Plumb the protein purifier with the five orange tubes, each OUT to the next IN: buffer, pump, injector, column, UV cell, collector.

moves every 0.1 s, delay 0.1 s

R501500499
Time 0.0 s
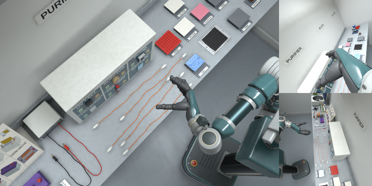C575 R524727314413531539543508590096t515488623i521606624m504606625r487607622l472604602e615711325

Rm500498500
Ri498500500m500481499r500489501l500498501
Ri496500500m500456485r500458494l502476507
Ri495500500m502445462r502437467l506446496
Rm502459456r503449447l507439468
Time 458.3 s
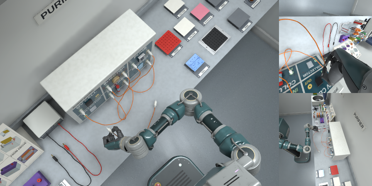C575 R466816292459545579448559439003t518533607i519557609m506545563r490543556l478542551e558795323

R468553491503510488500e465505465
R466551504503507491500e470495473
R466544522501504495500e479494481
R468537536500502498500
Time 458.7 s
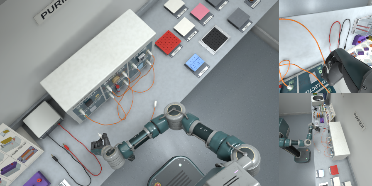C575 R452839291478546586450571449003t518533607i519557609m506545563r490543556l478542551e542797307

R471527542
R474517542
R480508534
R486504524
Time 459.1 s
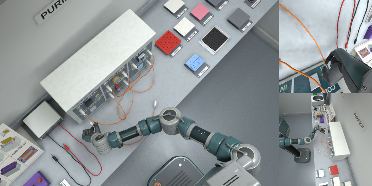C575 R439850309480546586451571450003t518533607i519557609m506545563r490543556l478542551e536795301

R493500513
Rt502522486i505478483m500500499r499501499
Rt501518489i504481486m500501498r499501498l500501499
Rt500514492i503485489
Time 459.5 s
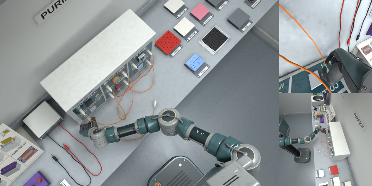C575 R437850313479547586451571449003t518533607i519557609m506545562r490543555l478542551e535794300

Rt500512493i503486490r500501499
Rm500500501
hold
Ri503486491m500499501r500500501l500499501
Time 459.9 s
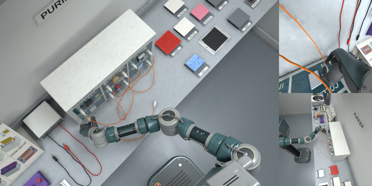C575 R437850313479547586451571449003t518533607i518557609m506546562r490544554l478543550e535794300

hold
hold
hold
R501500500
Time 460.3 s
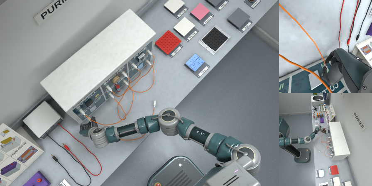C575 R437850313479547586451571449003t518533607i518557609m506545562r490544556l477542551e535794300

hold
hold
hold
hold
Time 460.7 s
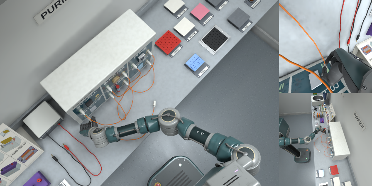C575 R437850313479547586451571449003t518533607i518557609m506545562r490544556l477542551e535794300

hold
hold
hold
hold
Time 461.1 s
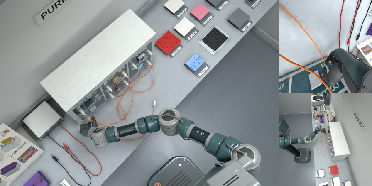C575 R437850313479547586451571449003t518533607i518557609m506545562r490544556l477542551e535794300

hold
hold
hold
hold
